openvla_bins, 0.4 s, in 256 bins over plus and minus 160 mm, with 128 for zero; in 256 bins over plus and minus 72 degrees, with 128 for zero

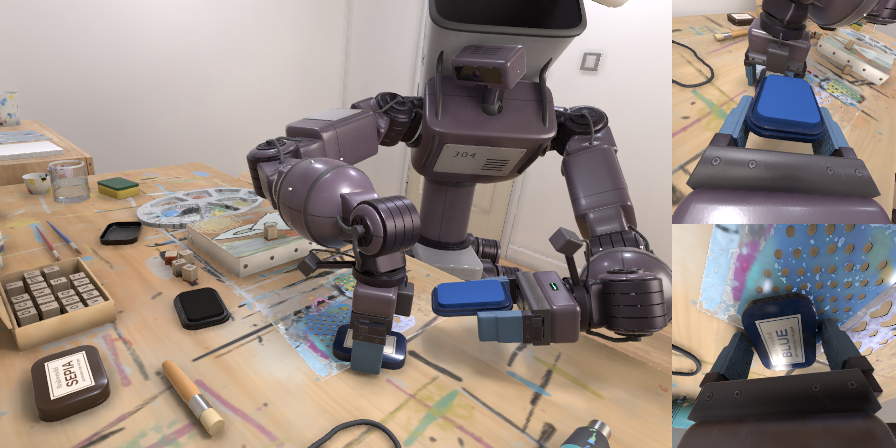R 48 163 596, -8 93 36, 19 -35 92, 86. L 196 113 568, -97 9 22, 17 -37 91, 70. Camera 382, 6 -93 -37

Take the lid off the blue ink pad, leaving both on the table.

128 125 127 128 128 128 255 128 128 128 128 128 128 163
